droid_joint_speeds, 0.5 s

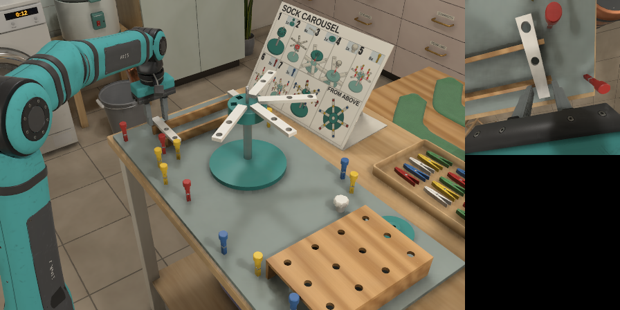R joints -59 6 102 0 72 -48, 390 556 58, 0 0 -100, -95 -30 0, 37. Camera 297 -625 807, 20 77 -61, 96 -27 -3

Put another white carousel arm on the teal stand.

[0.00, 0.00, 0.00, 0.00, 0.00, 0.00, 1.00]
